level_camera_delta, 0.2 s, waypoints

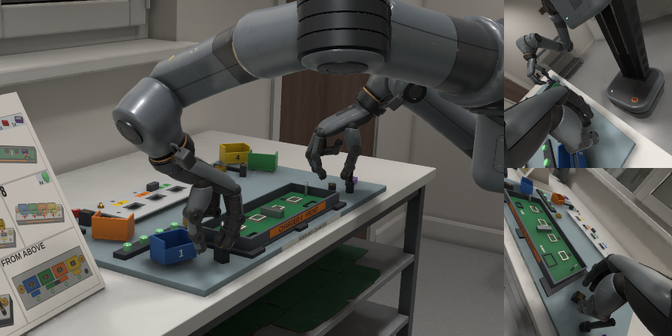R 171 414 1554, -1 100 -1, -100 -1 8, 26, tips 17 26 124, 25 68 124, 6 68 124, -13 40 67. L -42 417 1151, 0 100 0, -77 0 -63, 25, tips 17 -26 123, 25 -68 125, 6 -68 124, -13 -40 66. Base. Camera 476, 1 26 97, 100 -4 0

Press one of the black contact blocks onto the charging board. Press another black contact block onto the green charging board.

R501498500499499500499t500499500i500500500m500500500r500500501 L506492518t500500500i500501500m500500500r500500500 B500500500
